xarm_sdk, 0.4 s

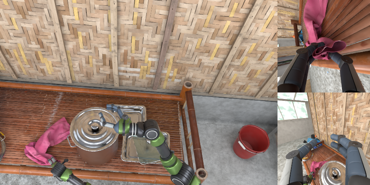R 450 496 773, 59 81 4, 81 -59 0, 35, tips 0 -27 146, 12 26 147, -12 26 146. L 452 898 58, 62 60 -50, -30 -41 -86, 0, tips 0 6 144, 12 -6 147, -12 -8 148. Camera -176 384 1783, 60 -3 -80, 4 -100 7
right.set_servo_cartesian([449.9, 495.5, 773.4, -5.1, -87.7, -121.1])
right.set_gripper_position(238)
right.move_thumb(0.0, -26.7, 145.8)
right.move_index(11.5, 25.8, 146.9)
right.move_middle(-11.5, 25.5, 146.2)
left.set_servo_cartesian([452.4, 897.7, 58.2, -120.4, -4.3, -43.2])
left.set_gripper_position(0)
left.move_thumb(0.0, 6.2, 144.5)
left.move_index(11.5, -6.1, 147.4)
left.move_middle(-11.5, -7.8, 148.4)

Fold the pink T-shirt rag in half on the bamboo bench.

right.set_servo_cartesian([450.1, 495.4, 773.4, -5.5, -87.7, -120.8])
right.set_gripper_position(235)
right.move_thumb(0.0, -26.4, 145.7)
right.move_index(11.5, 26.5, 146.6)
right.move_middle(-11.5, 25.8, 146.6)
left.set_servo_cartesian([445.6, 881.0, 82.1, -117.4, -5.5, -59.8])
left.move_thumb(0.0, -22.0, 126.5)
left.move_index(11.5, 18.1, 133.9)
left.move_middle(-11.5, 19.5, 133.2)
